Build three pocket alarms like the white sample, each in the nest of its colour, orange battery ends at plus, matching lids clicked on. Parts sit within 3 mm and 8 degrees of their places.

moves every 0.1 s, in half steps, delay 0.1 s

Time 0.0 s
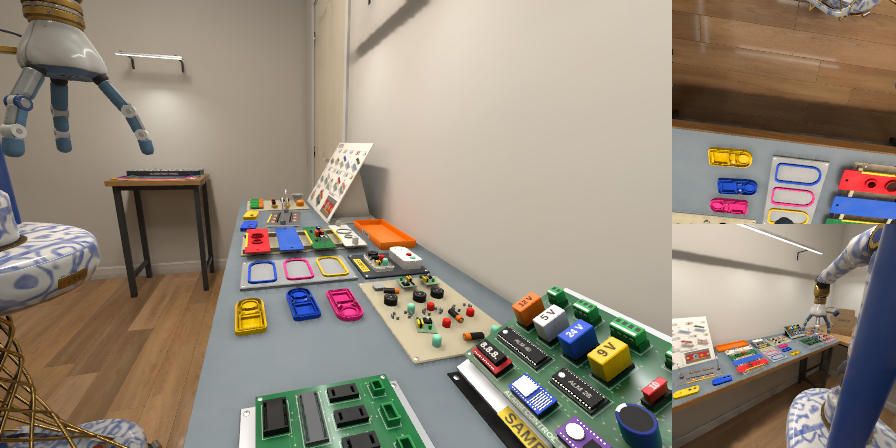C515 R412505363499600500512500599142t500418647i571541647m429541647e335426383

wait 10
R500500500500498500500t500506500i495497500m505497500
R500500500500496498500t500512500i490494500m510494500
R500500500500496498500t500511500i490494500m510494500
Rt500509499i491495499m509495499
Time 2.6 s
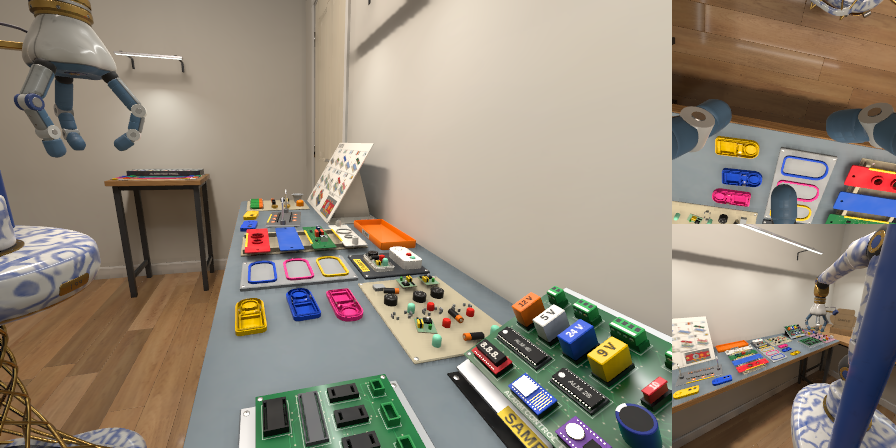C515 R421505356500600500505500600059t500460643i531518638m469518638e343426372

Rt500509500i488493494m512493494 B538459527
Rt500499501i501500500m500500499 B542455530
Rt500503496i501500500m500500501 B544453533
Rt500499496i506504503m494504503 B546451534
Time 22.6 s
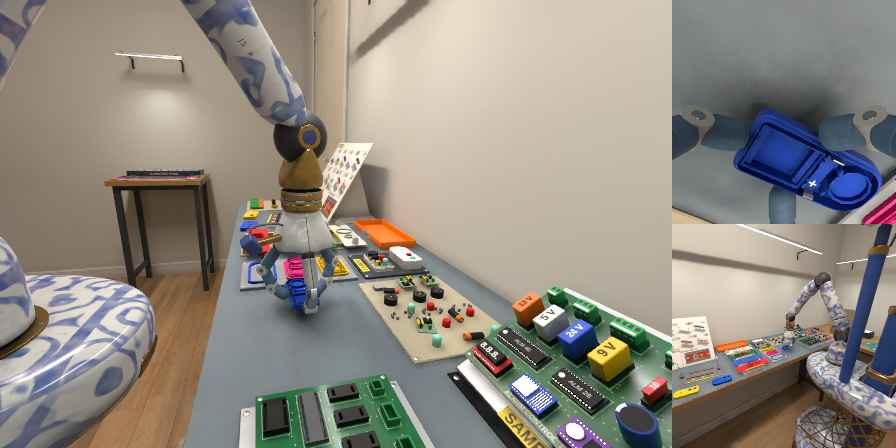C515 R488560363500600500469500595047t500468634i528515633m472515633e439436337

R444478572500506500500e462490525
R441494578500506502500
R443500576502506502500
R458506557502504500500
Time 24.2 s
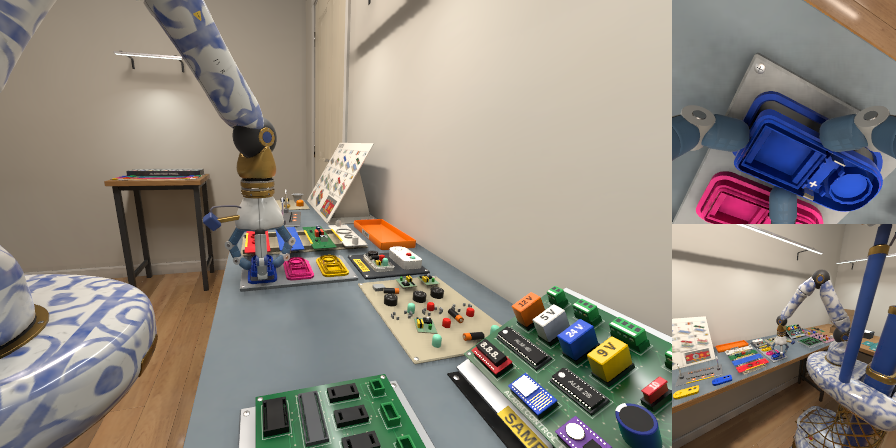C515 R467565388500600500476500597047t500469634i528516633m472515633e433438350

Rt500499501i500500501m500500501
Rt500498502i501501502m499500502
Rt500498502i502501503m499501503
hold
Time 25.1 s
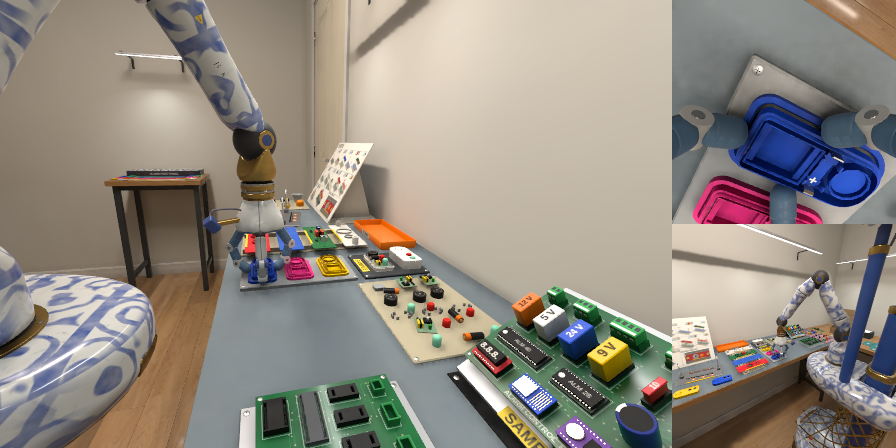C515 R467564388500600500476500597052t500467636i530517636m470517637e433438349

R520456492500506500500t500505497i500501500m499501500
R537458487500510500500
R551472482500512502500t500503498
R557486479500512500500t500500499
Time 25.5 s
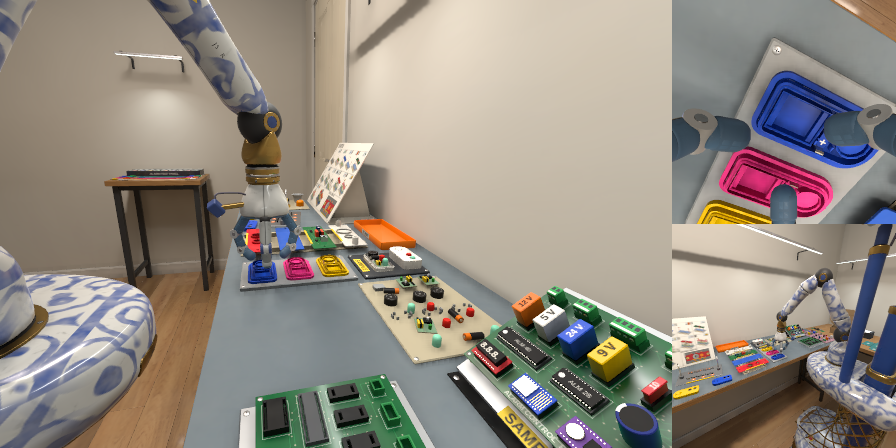C515 R473556387500600500480500598051t500471633i530518637m469518637e433436345

R562496478500514500500
R564498478500514500500t500498501
R564500478500514500500i496498499m504498499
R563500480500516500500t500497500i498499497m502499497
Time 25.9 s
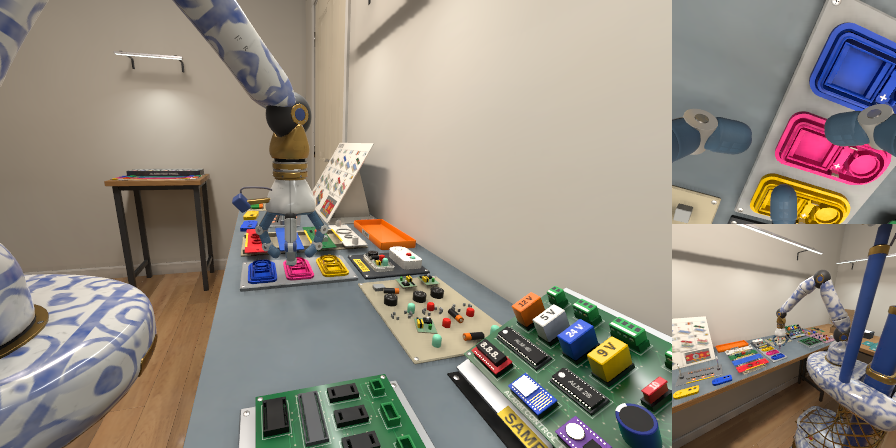C515 R486555382499600500491500600052t500470633i530518637m469518637e439438345

R563500480500518498500t500502499i496498496m504498495
R562500478498518498500i497498497
R562498478498516500500i497498498m503498498
R561500480500516500500i496497500m505497500e527520508
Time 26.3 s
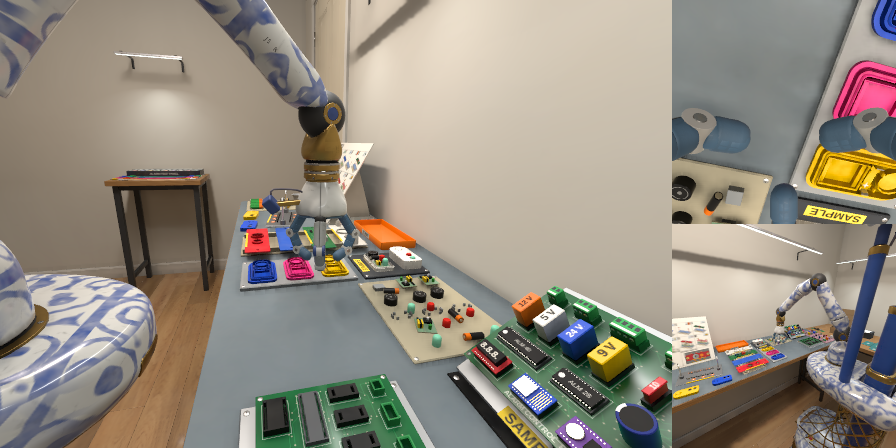C515 R500555378500600500504500600044t500471633i526515633m473515633e446442346

R564500478500518498500i496497500
R563500480500518498500t500496501i496497500m504498500
R562500478500518500500i495497500m505497500
R562500478500518500500i495498500
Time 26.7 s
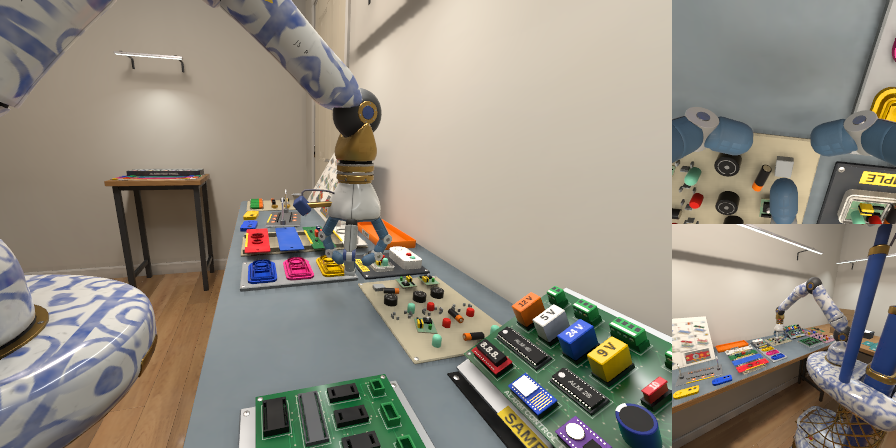C515 R513555373499600500517500599038t500469633i522512633m478513633e453447347

R562498478500518498500i495498500m504498500
R562500478500518498500i495497500m505497500
R564500478500518498500i496497500
R563500480500518498500i495497500m505497500
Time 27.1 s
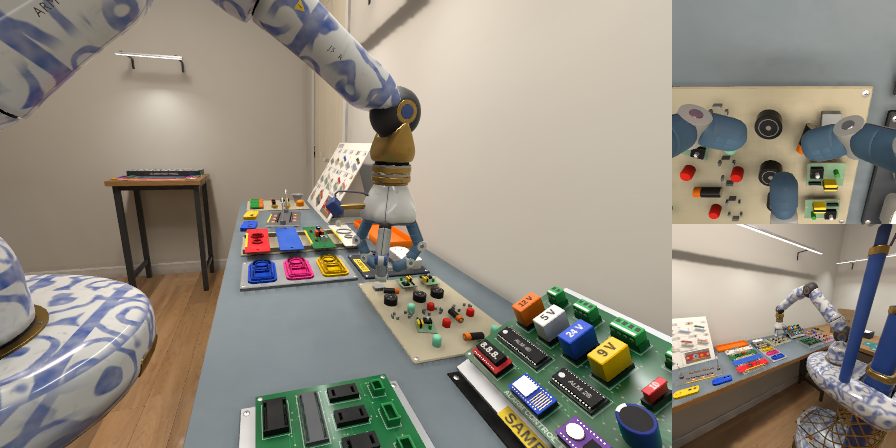C515 R527555368500600500530500595031t500467634i516509633m483510633e461454346

R561500480500516500500i495497500m505497500
R561500480500516500500i495497500m505497500
R564500478500514498500i495497500m505497500
R562500478500514498500i495497500m505497500
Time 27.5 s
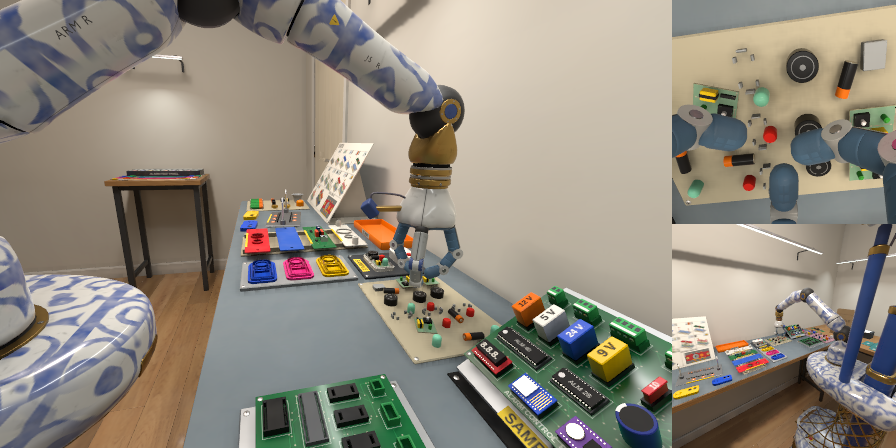C515 R541555364499600500542501591022t500467634i510506633m489506633e469463345

R561502480500514498500i495497500m505497500
R559508482500512498500i495497499m505497499
R544520485500510498500t500501499i498499498m502499498
R529530490500508500500t500504498i495498496m504498496
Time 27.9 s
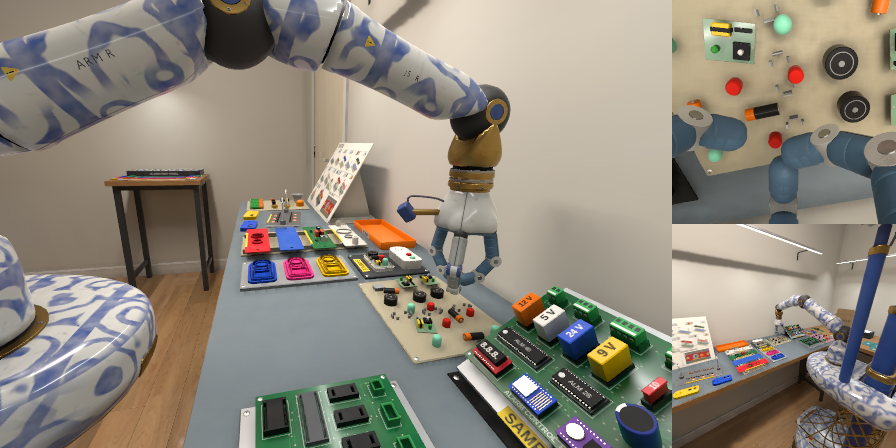C515 R554556360500600500550500586016t500467634i506503634m493503633e477475343

R513522497t500504499i497499499m504499499
Ri497500500
hold
Ri497500499m503499499
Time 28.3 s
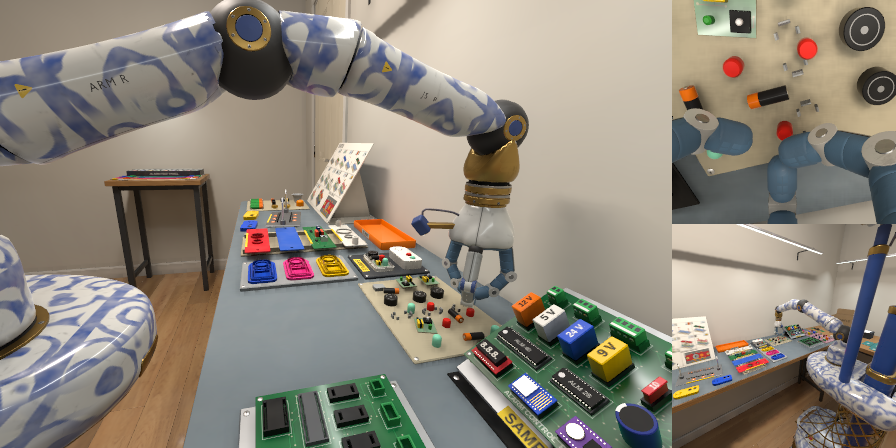C515 R556560359499600500553501585012t500471632i506502634m493503634e479478342

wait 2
Rt500497502i495499497m505498497
Rt500499501i492497495m507497495
Rt500501500i497500499m503499499
Rt500501499i497501499m503500499
Rt500501499
hold
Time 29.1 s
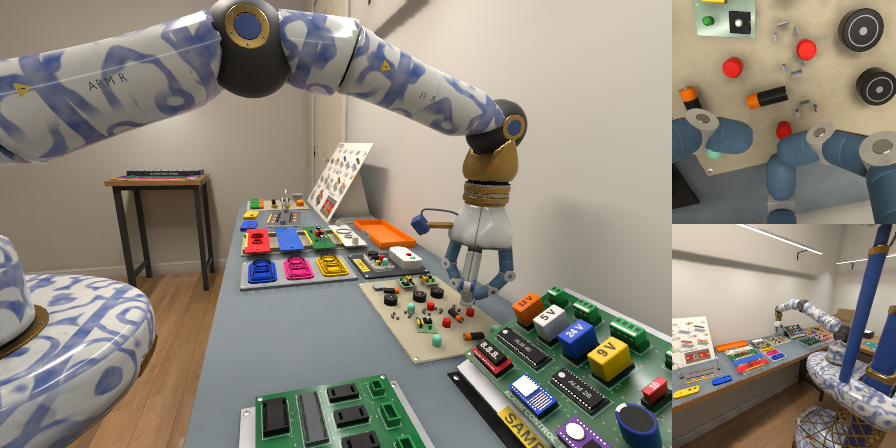C515 R556560359500600500552501585013t500470633i506500633m494501634e479478342

hold
hold
Rt500497501i495499496m505498496
Rt500499501i492497494m508497494
hold
Rt500501500
Rm507498495
hold
Ri493500495
hold
hold
Ri493500496
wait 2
Rm506499496
R500506500
R502522500
R502532500i494500496
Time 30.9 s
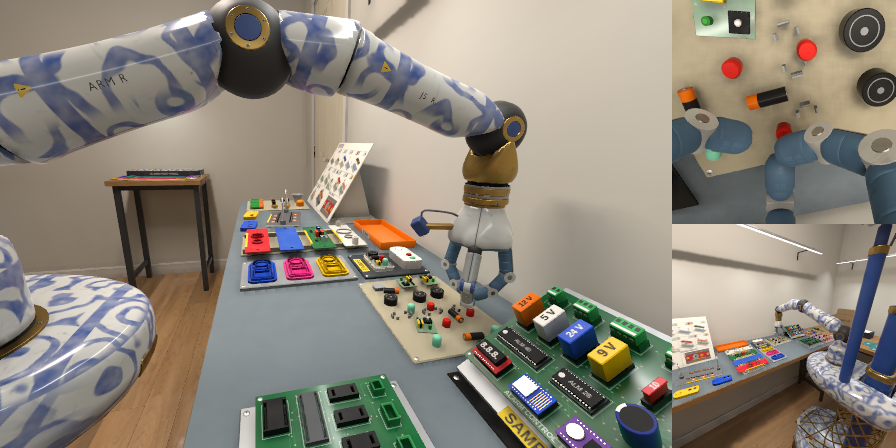C515 R556562359500600500552500585012t500471633i506499633m494501633e480479342

R502526500
R502514498500500498500
R505506495
R508504491
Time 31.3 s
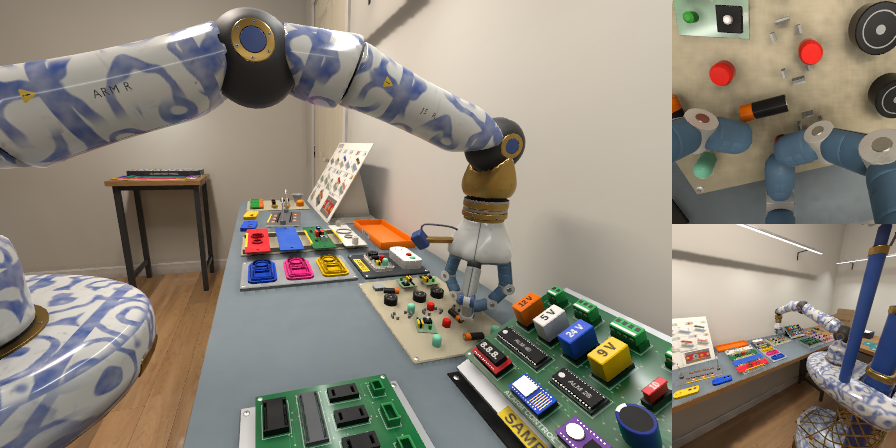C515 R557566359500600500552500585012t500471633i507499632m494500632e480481342

R510504490
R510502490
R510502490
R510498492m505499497
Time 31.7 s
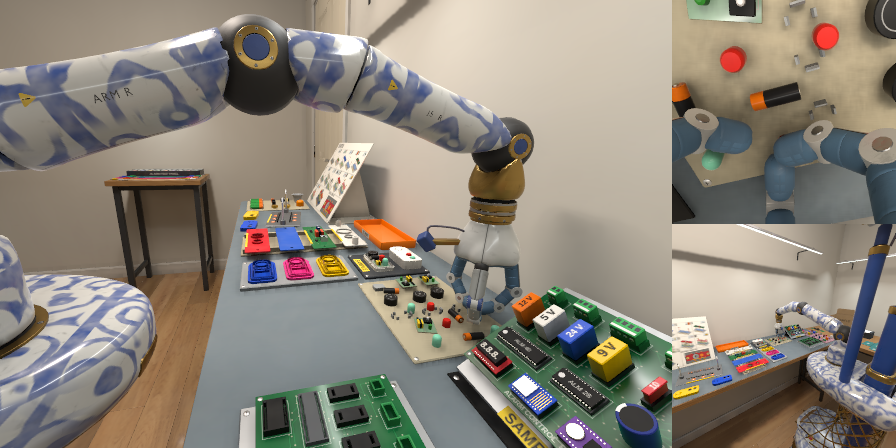C515 R559566357500600500552500585012t500471633i507499632m494500632e482483341

R505488495
R500478498500506500500
R496472499500522500500
R490476500500540500500t500500499i511510500m489508500
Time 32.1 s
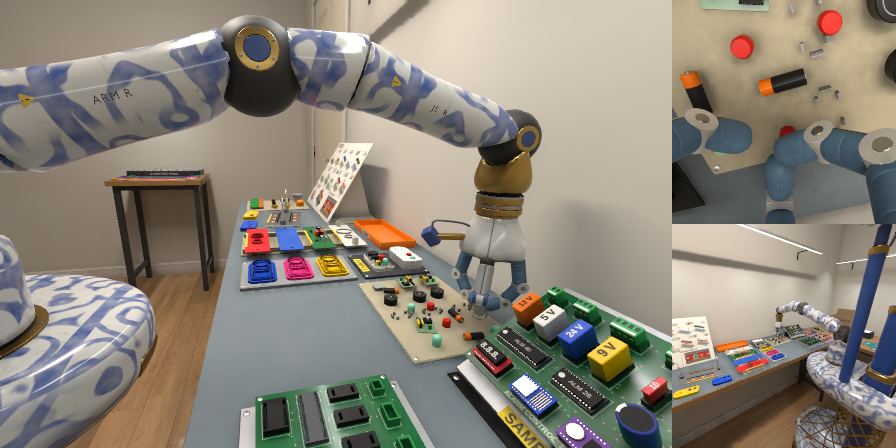C515 R560562356500600500559500581012t500471633i507499632m494500632e481482340

R484482499502562500500t500506499
R480488498502576500500t500508500i510508501
R480492498500580500500t500506500i504503501e481476521
R480496498500580500500t500503500m499501501e483480523
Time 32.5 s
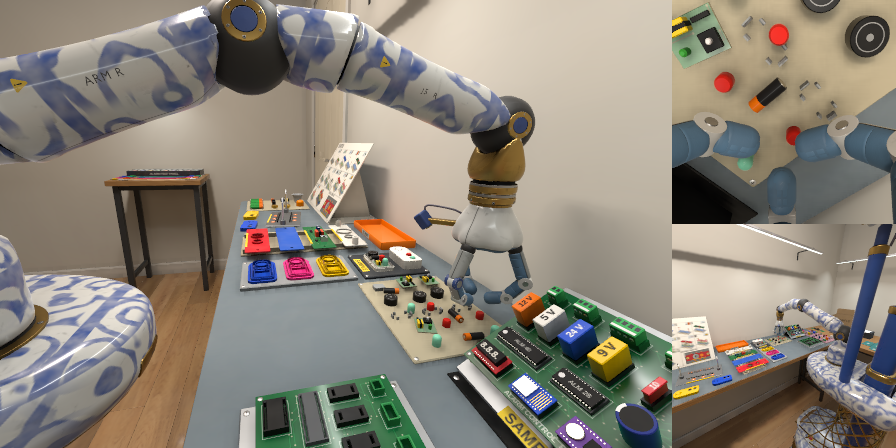C515 R556559356500600500591500541023t500477633i517508632m484508632e478476343

R480498498502580500500t500503500i501501500m499501500e484482519
R480500496502578500500t500504499i497499499m503499499
R478504496500572502500t500505498i495498497m505498497
R482504498500556502500t500504498
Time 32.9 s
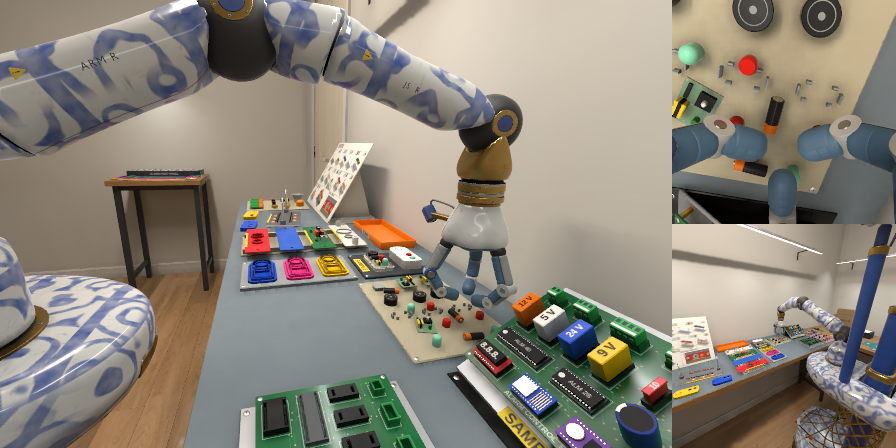C515 R551559355500600500599500484018t500482632i515508631m486508632e474472347

R490500500500528500500t500499501i500501501m500501501
Rt500501500i499500500m501500500
Rt500500501i502502502m498502502
Rt500501501
R500508500t500500501
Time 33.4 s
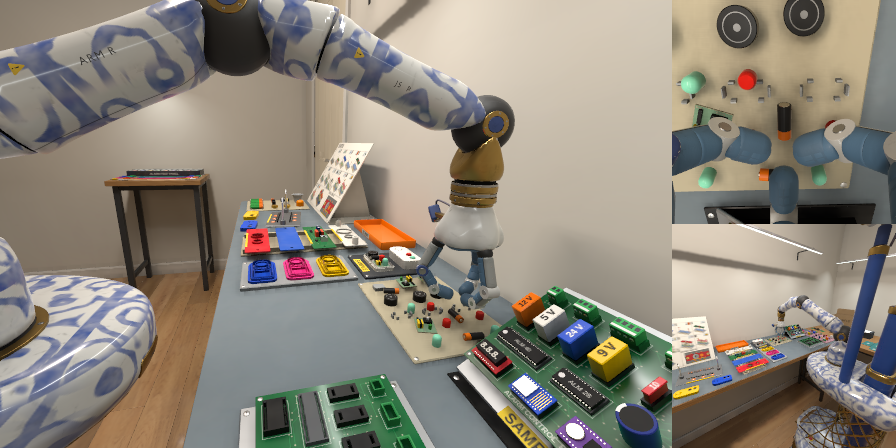C515 R550559355500600500596500472016t500483632i513508631m487508632e473471348

R500524500
R502536500
R502534500
R500524500t500505500i496498500m504497500
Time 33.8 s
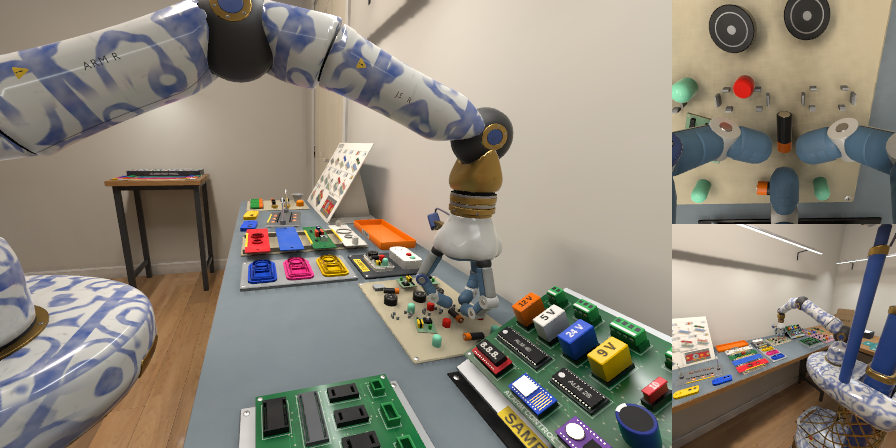C515 R550565355500600500596500472018t500483633i514509632m486509632e474474349

hold
Rt500505500i496498500
Ri499499500m504498500
Rt500501499i498498499m501499499
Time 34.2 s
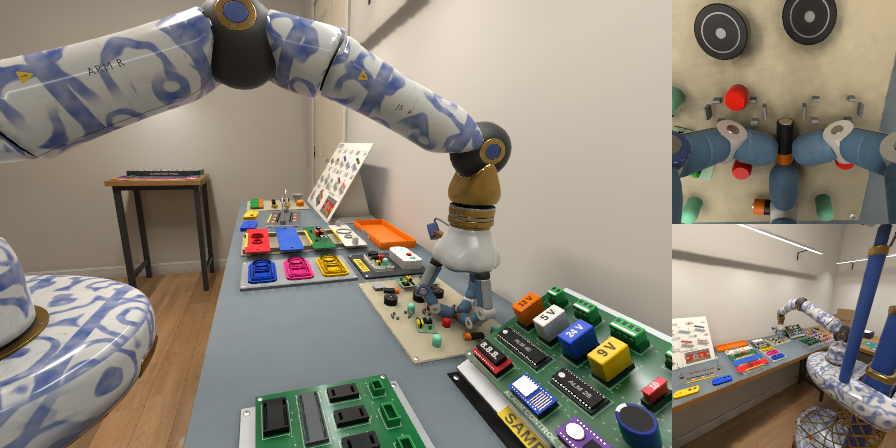C515 R550567355500600500596500472010t500487633i512508633m489506632e475475349

Rt500502498i496497497m503499498
R500490500m502499498
R500470500t500503498i496496497
R487448505500492500500
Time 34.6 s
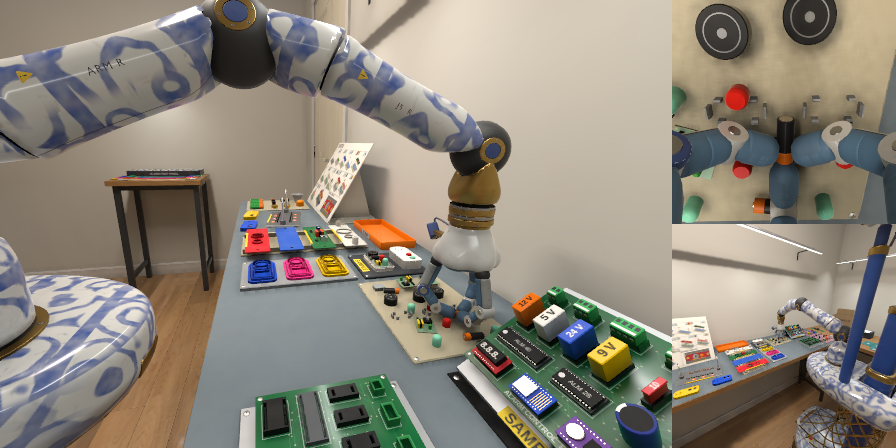C515 R550566355500600500596500472008t500488633i511507633m491505631e474473348

R462430517500478500500
R432434531500464500500
R405460546500452500500
R391484553500444502500
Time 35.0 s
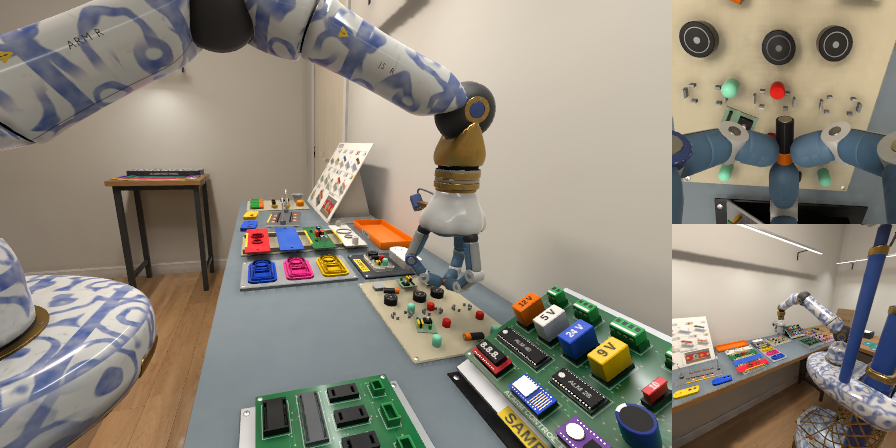C515 R540553360501600500600499492008t500488632i511507632m491505631e462458350

R386496556498438502500
R386500556498434502500
R384500556500432502500e434454503
R384500556500432502500
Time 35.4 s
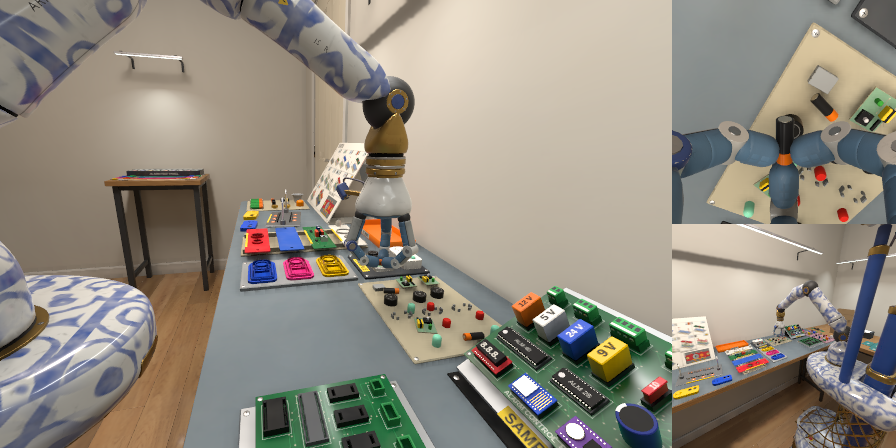C515 R516552372501600500593499538008t500488632i511507632m491505631e447445351

R384500556500432502500
R387500554498434502500
R387500554498436502500t500503498i497495497m501500501
R389500555500442502500
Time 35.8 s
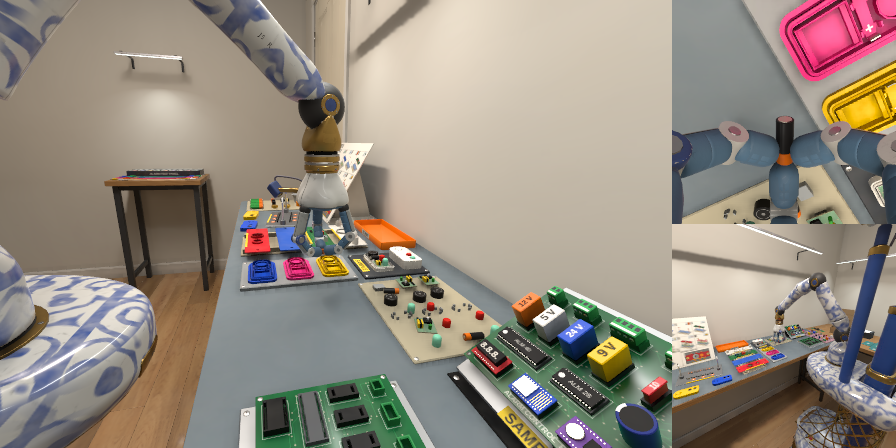C515 R491552384501600500562500578008t500488632i511507632m491505631e434438349

R391504553500448502500
R409512544500458502500
R441526529500472502500
R473528513502484502500
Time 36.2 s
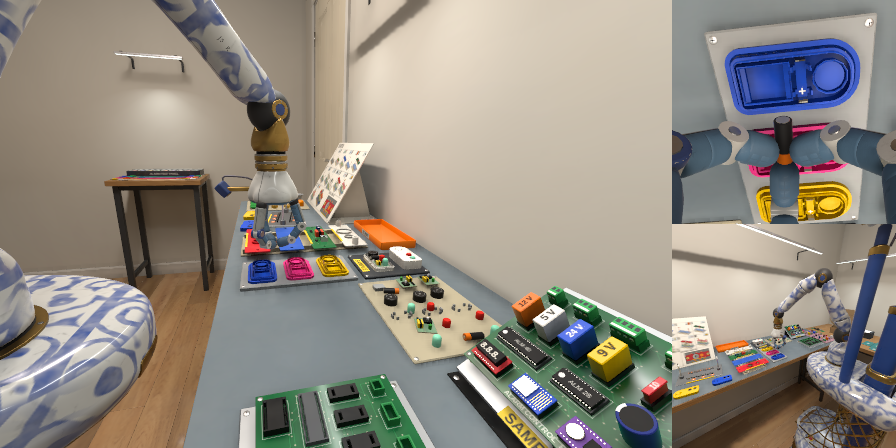C515 R469553394501600500531500595008t500488632i511506632m491506633e428437350

R491516504
R500502502500500500500
hold
hold
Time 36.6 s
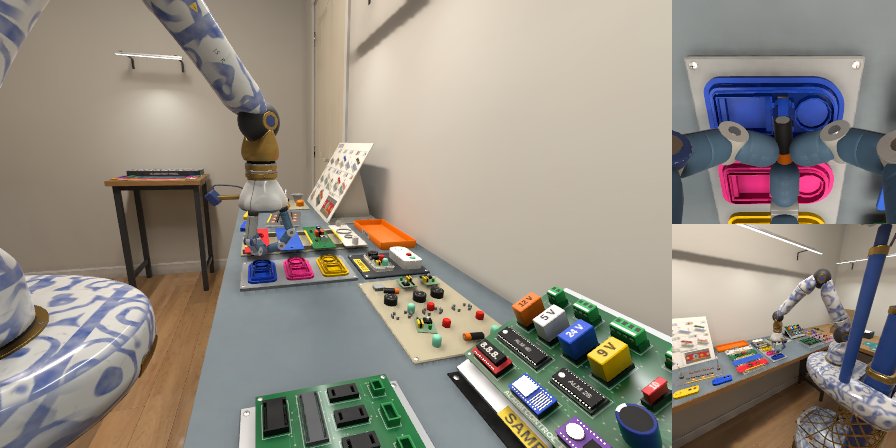C515 R467557395500600500527500596008t500488632i511506632m491506633e429437351

R502520498500502500500
R502538498500504500500i496496497m500499499
R502536500
R500522500
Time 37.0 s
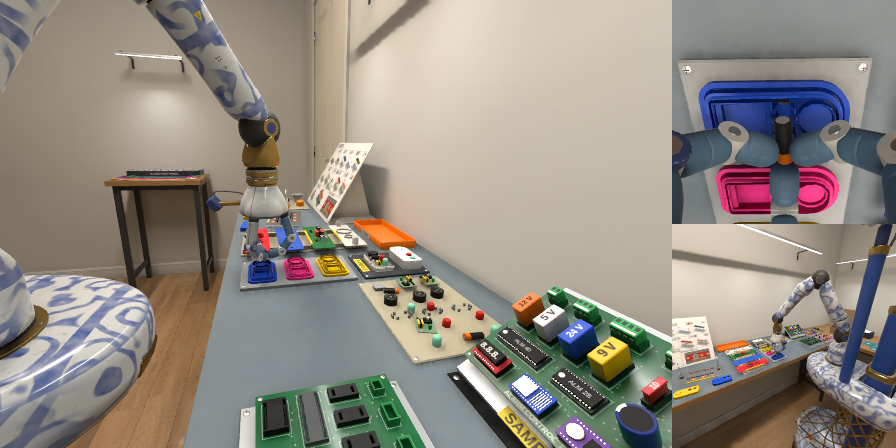C515 R468562395500600499528501596008t500488632i511506632m491505632e431440354

R502510498
R504504499t500502499i497497498
Rt500501499i499499499
R502500502t500499500i501500500m499500500
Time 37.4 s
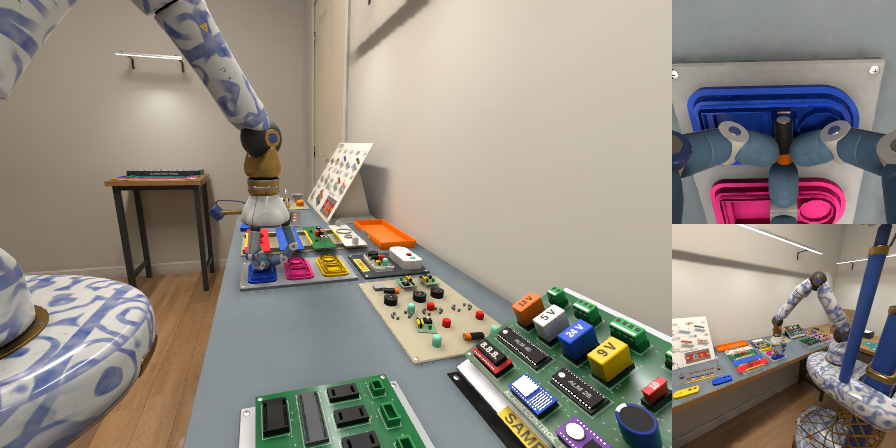C515 R468564395500600500529500596008t500488633i511506633m491505632e432440355

Rt500498500i501501500m499501500
Rt500498500i502501500m498502500
Rt500497500i502501500m497502500
Ri502501500
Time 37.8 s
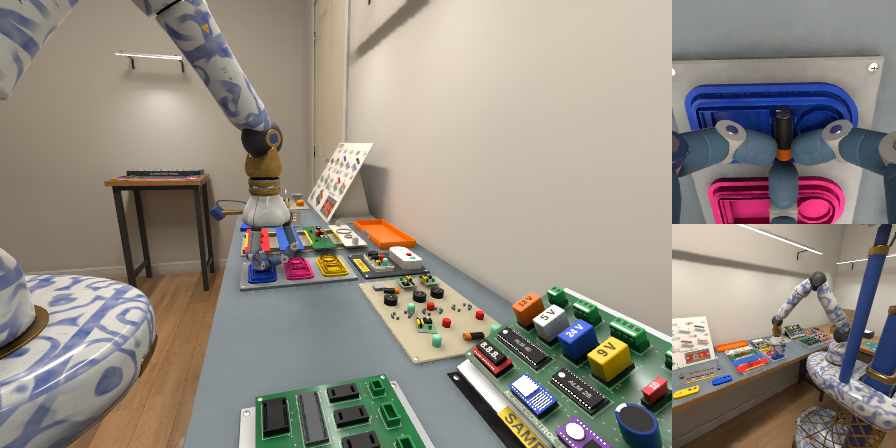C515 R468564396500600500528500596011t500486632i512507633m489506632e432440355

Rt500499500m498501500
hold
Rm499501501
R500496498
R502480498
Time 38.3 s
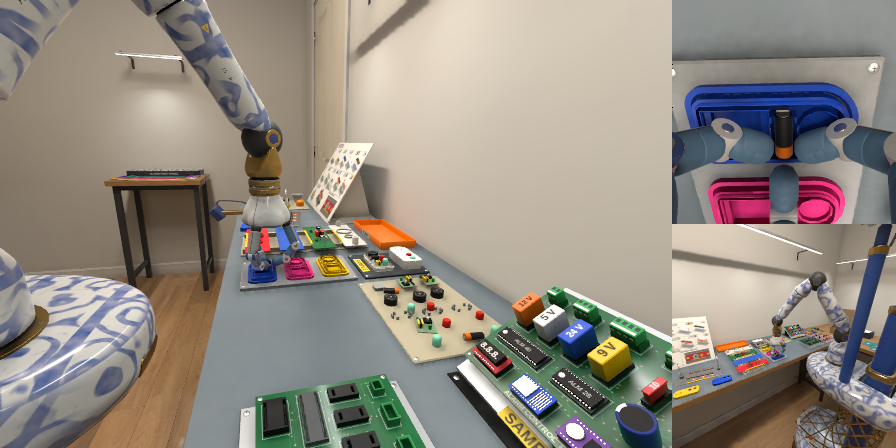C515 R468564395500600500528500596015t500484633i514508633m487508632e432440355

R509462498500496500500t500497500i502501500m497502500
R536456493500480500500t500492500i507504500m492504500
R568462488500462500500t500487501i511506500m489506500
R591478484500448500500
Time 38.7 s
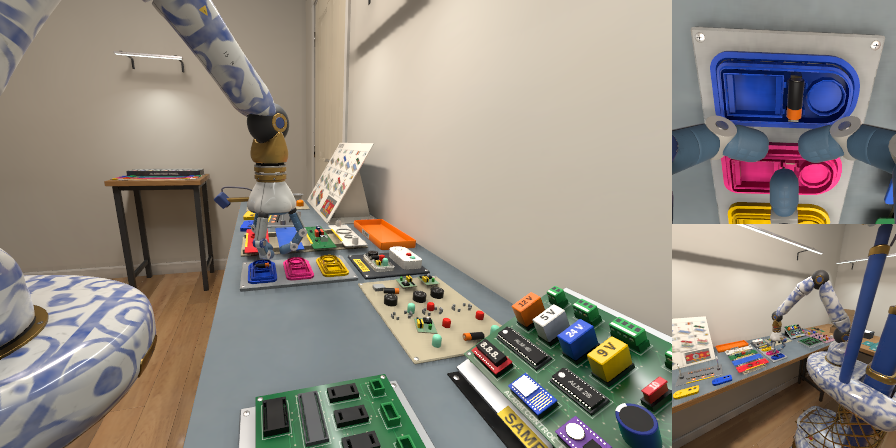C515 R476556394500600500514500599030t500477633i519511633m481511633e434439350

R600492482500442500500t500494500
R602500482500436498500
R602500482500432498500e560530496
R602500480498430498500
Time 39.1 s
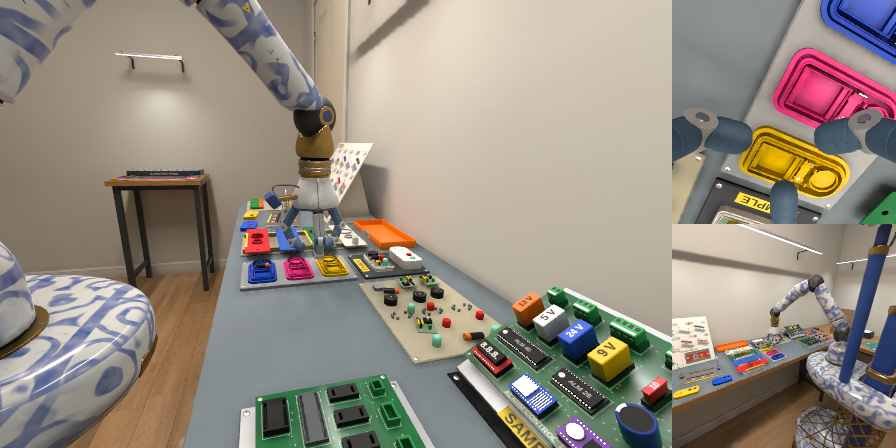C515 R498555390499600500467499594042t500471633i525514633m476514633e447444349

R602500480498430498500
R602500480500432498500
R602500482500434498500
R600502482500440498500
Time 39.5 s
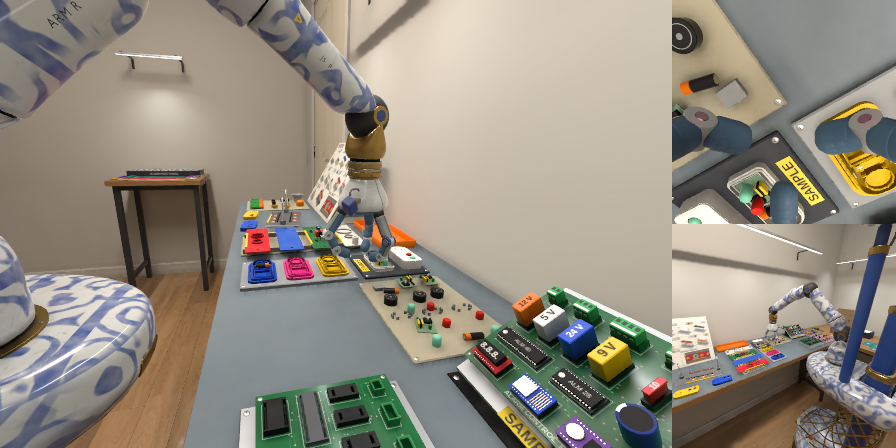C515 R520555386499600500425500566042t500470633i525514633m475514633e461454346

R593506483500448498500
R568516488500462498500
R538524494500476498500
R515518499
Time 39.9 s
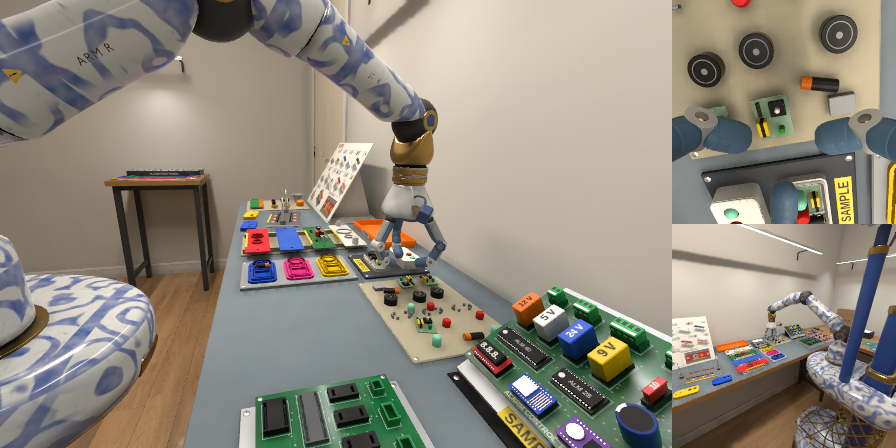C515 R535558384499600500409499541042t500470633i525514633m475514633e471465344

hold
hold
hold
hold
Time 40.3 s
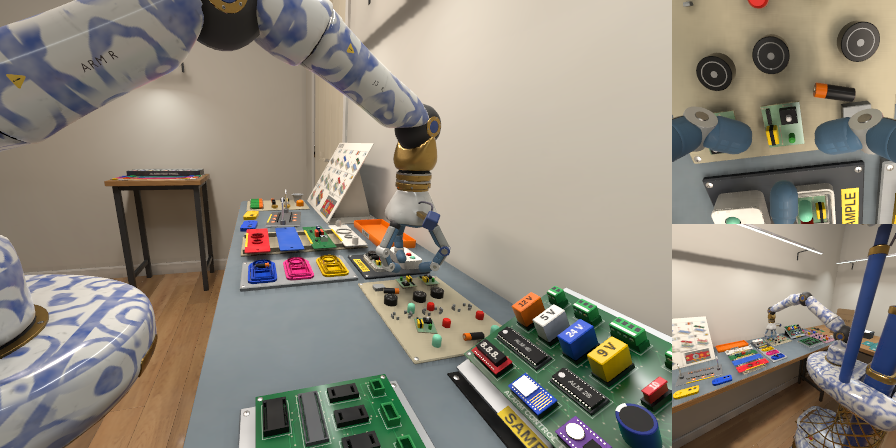C515 R536559384500600500408500540042t500470633i525514633m475514633e471465344

R500518502
R502534502
R502536500
R500528500t500505500i497499500m503499500
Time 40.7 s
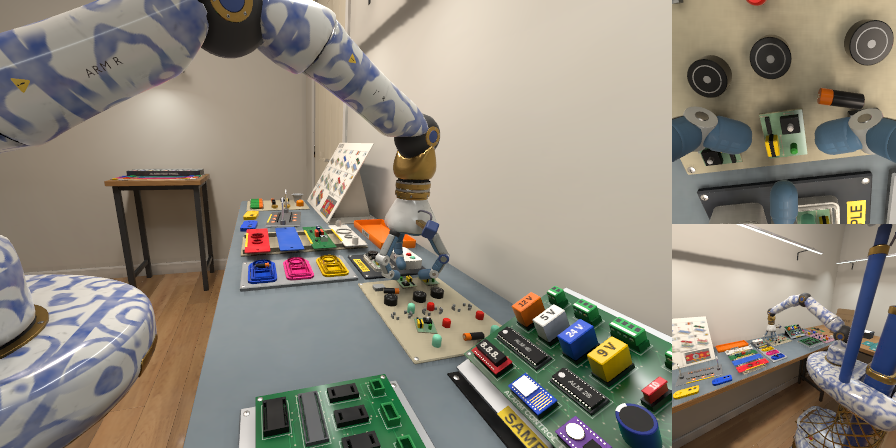C515 R536564384500600500409500540042t500470633i525514633m475514633e473468345

R498516500t500507500i493496500m505497500
Ri496498500
Rt500504500i495497500m504497500
Rt500503500i496497500m505497500
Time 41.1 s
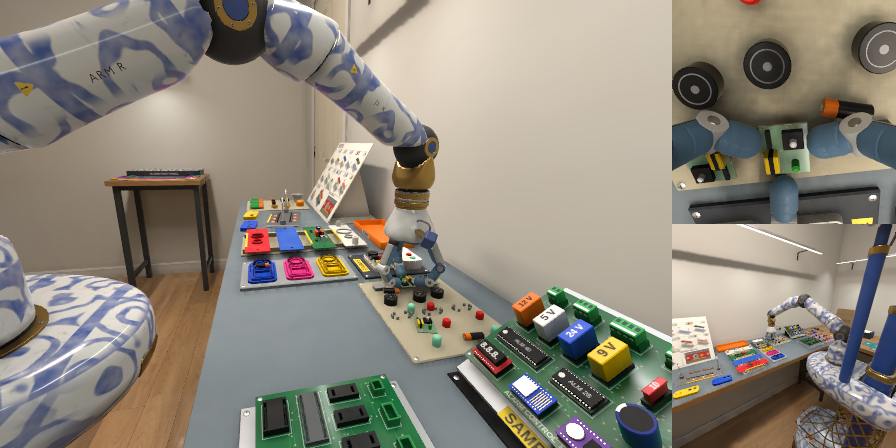C515 R536566384500600500409500540030t500477633i520512633m480511633e473469345

Ri496498500
Rt500499499i498499499m501499499
Rt500501497i497498497m503499497
R500498500t500501498i498498498m502499498
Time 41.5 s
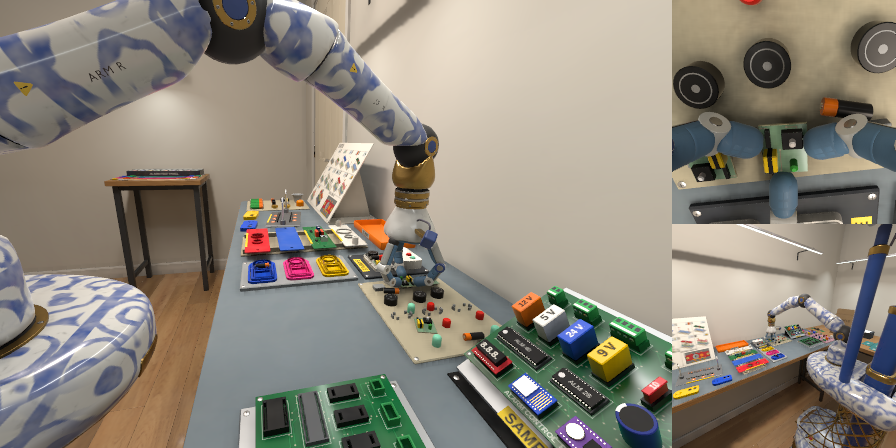C515 R536566384500600500409500540027t500477633i518511633m482510633e473469345

R500480500t500501499i499499499
R496460499500504500500
R478442499500530500500m501499499
R457438501500558500500
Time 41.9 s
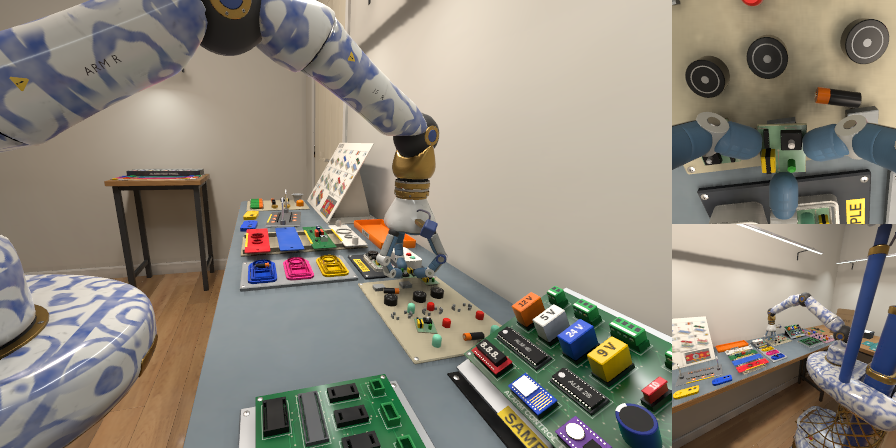C515 R534559384500600500413500549027t500477632i518511632m482510632e470464344

R438454504500576500500
R428476503502582502500i499498499e441446516
R428492503502584502500e443456519
R430498504500586502500
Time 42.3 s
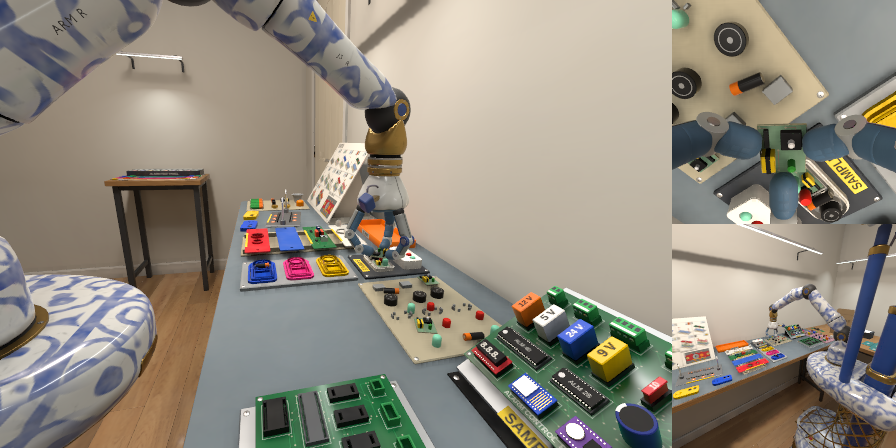C515 R520552385501600501455500589027t500477632i518510632m482510632e458451347

R434500505500586502500t500502499
R436500503500586502500m501498499
R436500501500586502500
R438500504502586502500
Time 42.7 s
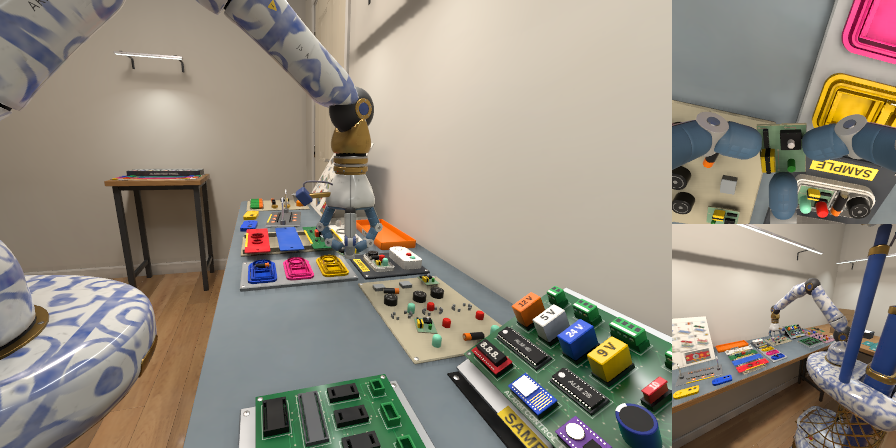C515 R506552385501600500518500598027t500477632i518510632m482509632e447445350

R438500504502586502500
R438500504500584502500
R436498503500584502500
R436498503500586502500i499497498
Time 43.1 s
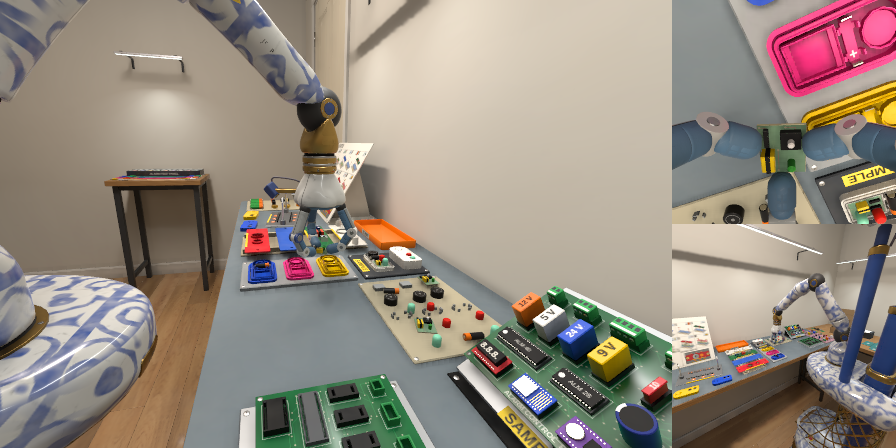C515 R492552386500600500574500568027t500477632i518510632m482509632e437440351

R432500502500586502500
R428500503502586500500
R424502503502584500500e445482501
R423506505500582502500
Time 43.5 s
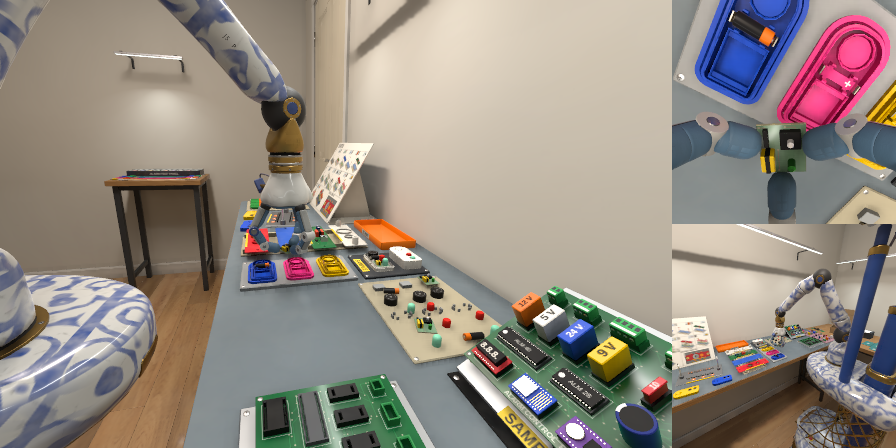C515 R476553386501600501600499510027t500476632i519510632m482509632e425436351

R440516504500564502500
R465524501500544502500
R486518499500522502500
hold
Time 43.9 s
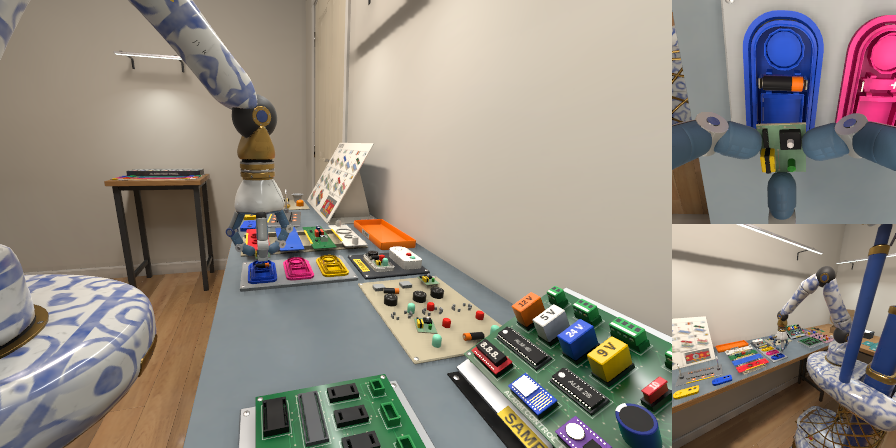C515 R467556387500600500597500475027t500476632i519510632m482509632e421436353

R500500500500500500500
hold
R500504500
R502520502500506500500
R503536505500512500500
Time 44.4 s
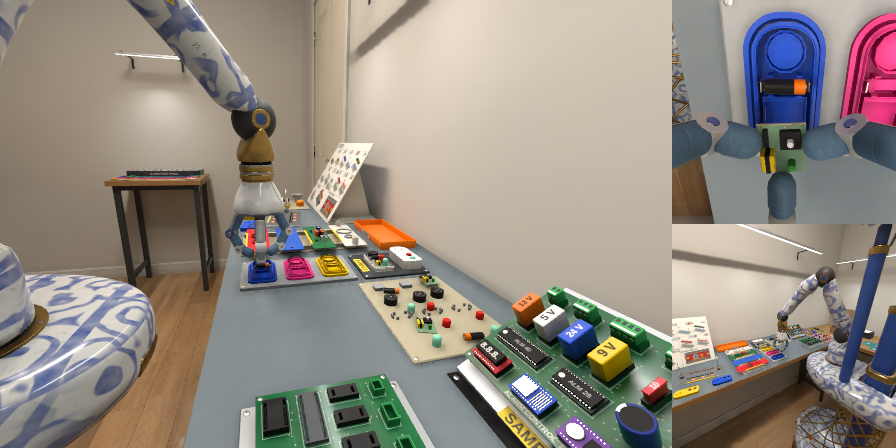C515 R467557387500600500597500474027t500476632i519510632m482509632e422437354

R501536504500510500500
R500526502i499498499m501500500
R500512500t500501500i500499500
Rt500499500i501500500m499500500
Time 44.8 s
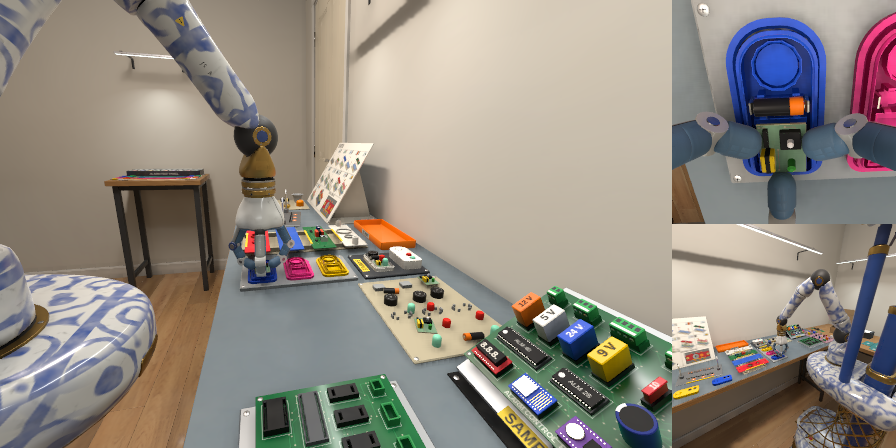C515 R468564388500600499595500468027t500476632i519510632m482509632e424439358

R500500498t500498500i501501500m498501500
R501500496t500497500i502501500
Rt500497500i502502500m497502500
R501496496i502501500m498501500
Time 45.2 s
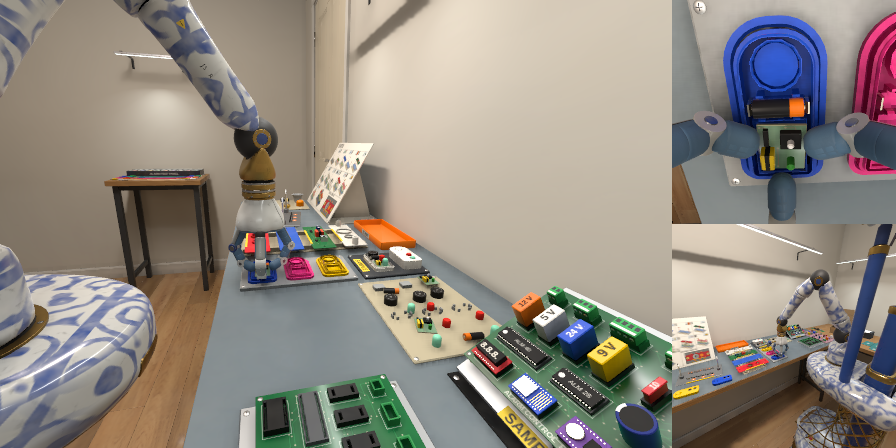C515 R468564387500600500595500469031t500474632i520511632m480510632e424439358

R501478496
R509460496t500504501i498500501m501501501
R540458486t500504499i497499499m503500499
R575468475500498500500t500503500i499500500m501500500
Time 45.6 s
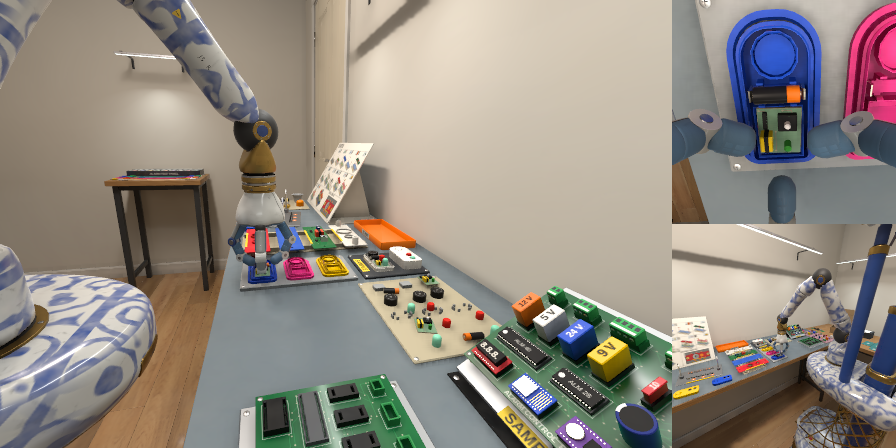C515 R469559386500600500595500469032t500475633i521512632m479511632e423437354

R597484467t500502499i498499499m502499499
R603496464t500502499i497499499m503498499
R605500465t500499500i500500501m501500500
R603500464500498498500t500500501m499501501
